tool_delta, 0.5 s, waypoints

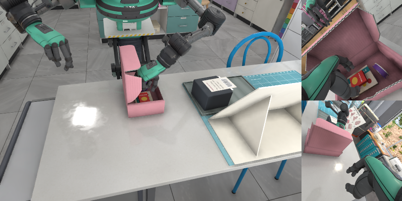R -286 331 564, 6 99 -8, 91 -9 -41, 26, tips 13 24 123, 27 65 129, 5 65 128, -10 41 59, -21 41 53. L -16 465 606, -7 100 -1, 97 7 21, 51, tips 15 -14 124, 24 -80 126, 6 -81 125, -10 -40 66, -21 -39 59. Base. Camera 1284, 1 65 76, 100 -2 0

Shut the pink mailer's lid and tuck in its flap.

R522523497478507488534t501486501i497519497m501519498r500500506l500499507 L499576456499503495501t500501500i500500500m500499501r500500499l500500500 B500500500
